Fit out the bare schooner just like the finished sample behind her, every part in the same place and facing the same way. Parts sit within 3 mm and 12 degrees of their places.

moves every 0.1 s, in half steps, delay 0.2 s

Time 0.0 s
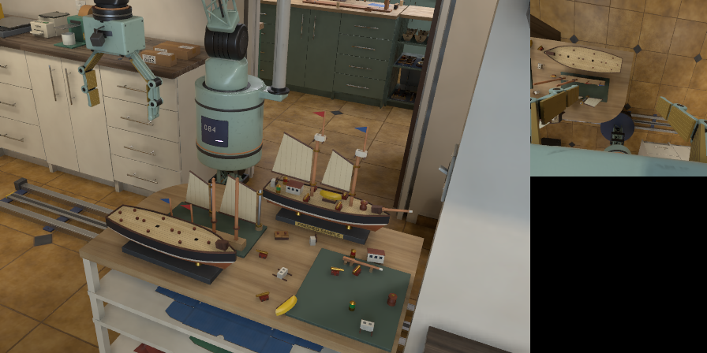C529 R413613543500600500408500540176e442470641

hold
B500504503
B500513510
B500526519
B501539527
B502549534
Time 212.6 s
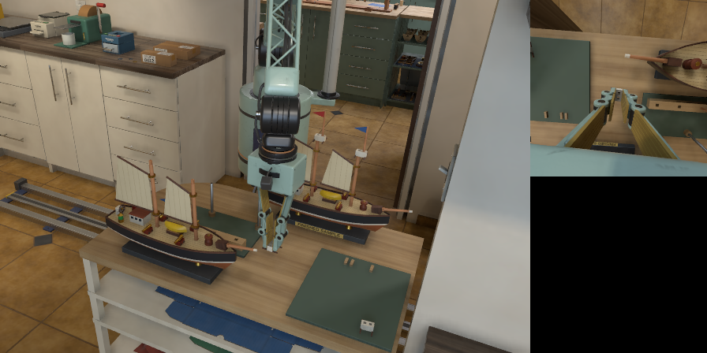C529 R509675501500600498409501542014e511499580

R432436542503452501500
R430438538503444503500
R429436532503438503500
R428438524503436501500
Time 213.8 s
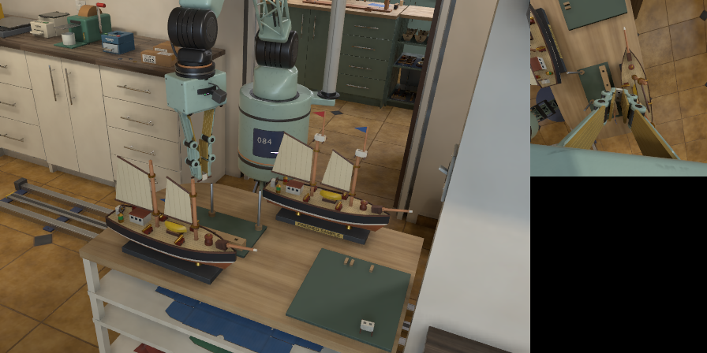C529 R461633514503600498434501425014e486479607

R432452485501476502500
R443464487501484502500
R455472492501488502500
R468484494499492503500
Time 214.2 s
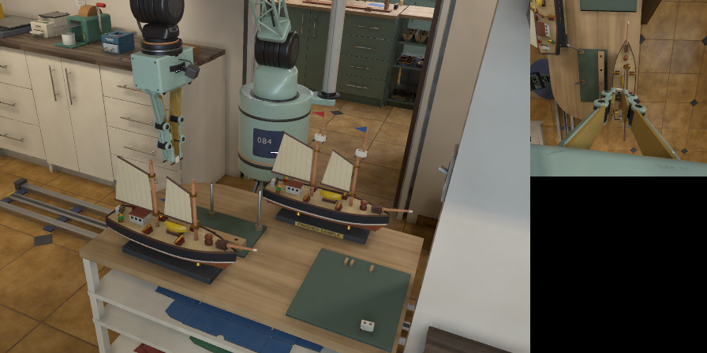C529 R447623511504600499451501413014e480479608

R479492494499496503500
R488500496
hold
R497502499
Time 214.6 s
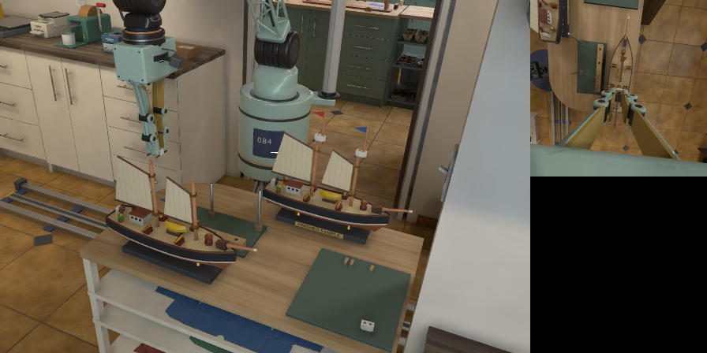C529 R439618510504600498457500410014e477481608

hold
hold
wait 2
R499502503
R497502503
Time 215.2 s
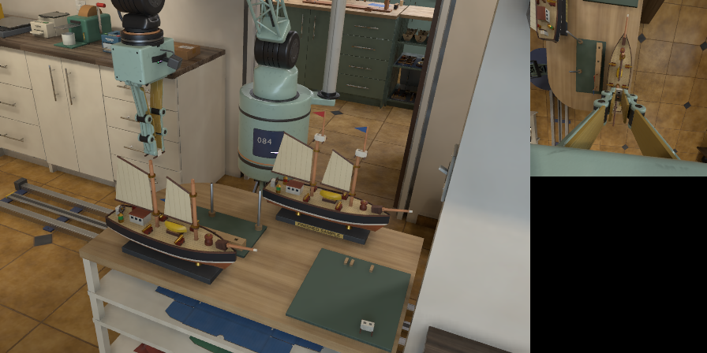C529 R439619509503600498457500410014e477481608

R495504504
R495506504
R495506504
R494506502
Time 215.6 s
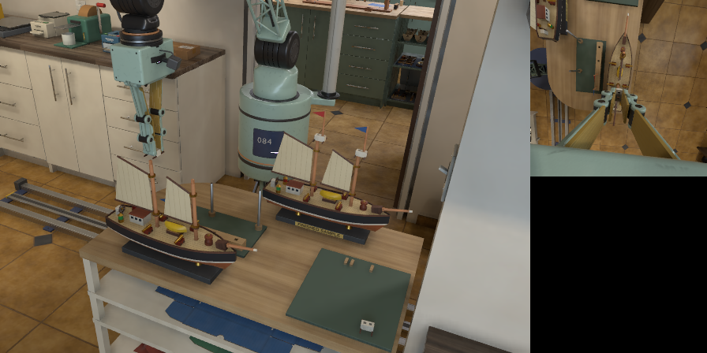C529 R438620510503600498457500410014e476481608

R496508501
R496510501
R499510503
R499510503
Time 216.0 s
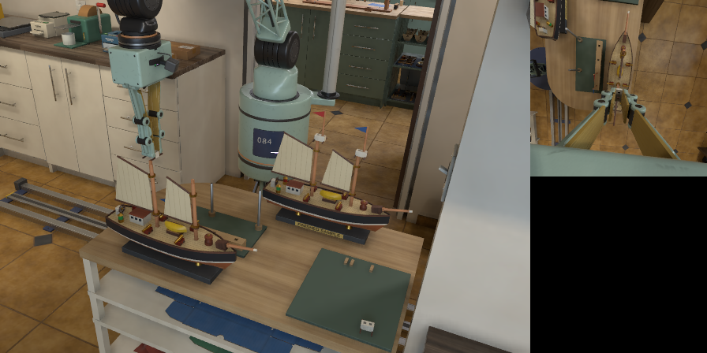C529 R437621511503600499457500410014e476481608

R500510500
R500508500
R500508500
R500508500
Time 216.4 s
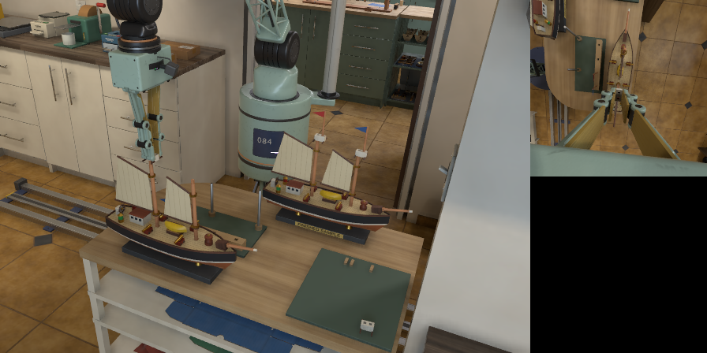C529 R437623511503600498457500410014e475482607

R500508500
R500508500
R500508500
R502508499
